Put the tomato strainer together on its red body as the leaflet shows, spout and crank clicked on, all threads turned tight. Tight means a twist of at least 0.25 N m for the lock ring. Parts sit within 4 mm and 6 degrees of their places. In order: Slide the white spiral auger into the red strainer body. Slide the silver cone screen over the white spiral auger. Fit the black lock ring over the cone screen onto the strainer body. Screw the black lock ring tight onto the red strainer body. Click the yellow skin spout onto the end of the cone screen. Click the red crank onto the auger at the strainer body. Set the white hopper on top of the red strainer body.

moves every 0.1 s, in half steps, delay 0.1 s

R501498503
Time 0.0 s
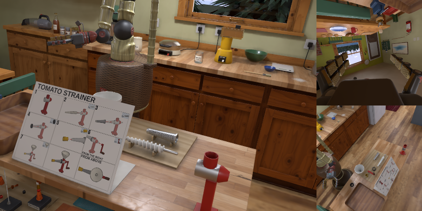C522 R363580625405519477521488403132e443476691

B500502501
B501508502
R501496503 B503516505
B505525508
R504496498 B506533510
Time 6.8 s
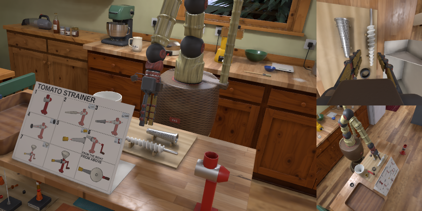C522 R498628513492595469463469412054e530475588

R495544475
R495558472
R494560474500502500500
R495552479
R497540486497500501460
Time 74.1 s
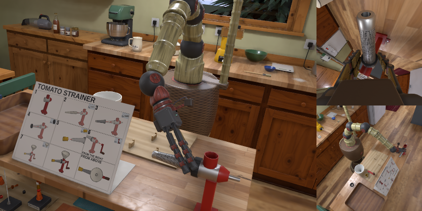C522 R534619428550570449536538586058e526512549

R504494498540502484500
R503494499538504483500
R503494499538502483500
R503494499540502481500
R503490499536502483500
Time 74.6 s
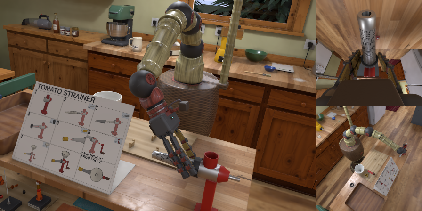C522 R534619427559577475538501592058e523524538

R501488498528502488500
R502486497518502491500
R502484497510502492500
R502484497506502495500
hold
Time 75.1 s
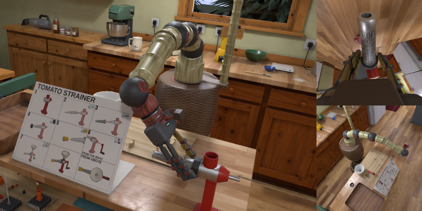C522 R534620427566575491537478590057e520540531

hold
R502490501501502498513
R501494503500500500500
R501496503
hold
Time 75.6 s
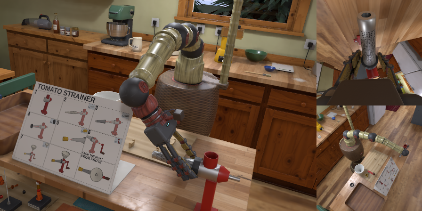C522 R534620427565575492537477590058e520541531

hold
hold
hold
hold
hold
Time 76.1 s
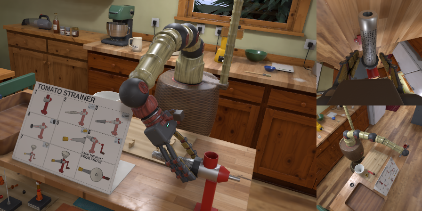C522 R534620427566575492537477590070e520541531

R493486507
R480472511
R462450520498502506500
R451432532497502512488
R449416547494502520500
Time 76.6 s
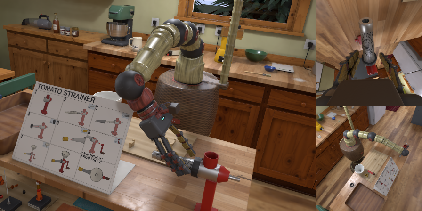C522 R529614429564576491539478590070e519537533

R452414557494502527500
R456416564495504533500
R461422568494504537500
R462426573495502540500
R454428585497502544500
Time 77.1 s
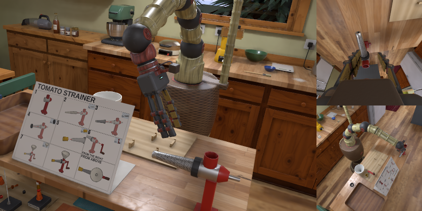C522 R518594444542589484545495589058e522505549

R446436597497504547500
R440454609499504548500
R437478614502502547500
R433504616507502543500
R431524612509502540500
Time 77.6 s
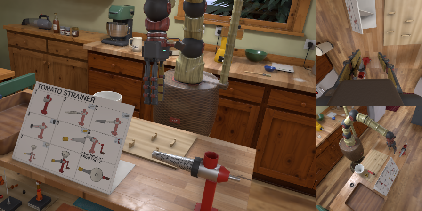C522 R504583470504598481545515588058e532479575

R432542611511504537500
R434552608512504535500e510486528
R437560607514502533500e504494515
R439564604515502532500e499504504
R439572604519504530500e494514491
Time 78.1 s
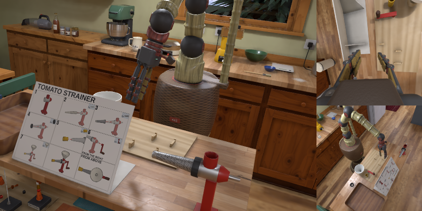C522 R487595497474596490542521589058e536472588

R437572600521504529500
R435574596521504529500
R433576592522504527500
R430576588524506529500
R425578585527506531500
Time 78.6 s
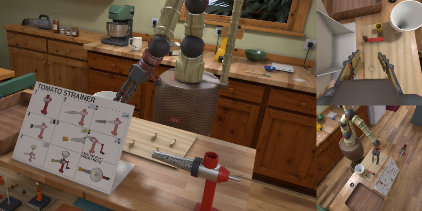C522 R471614522452587507540514590058e533477586

R422580580530506530500
R418578570529506529500
R423572559525504527500
R433560549521504522500
R450542534514502515500
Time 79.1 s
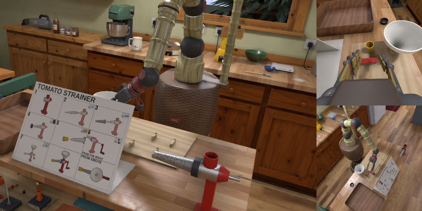C522 R453632538435571528542503590058e523495572

R469524520507502507500
R486510510502500504500
hold
hold
hold
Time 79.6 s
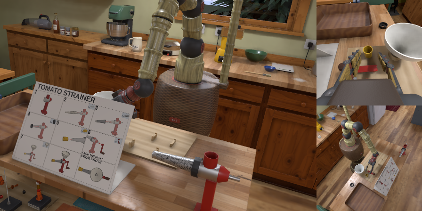C522 R446639543431565533544500590058e518503567

hold
R500498500
R501500498
R503500499
hold
hold
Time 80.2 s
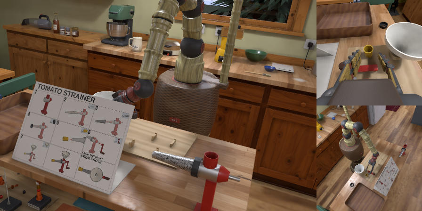C522 R446639543431564533543500590058e518503567

hold
R492502504
R483506508
R470516511
R463524516
R462528520
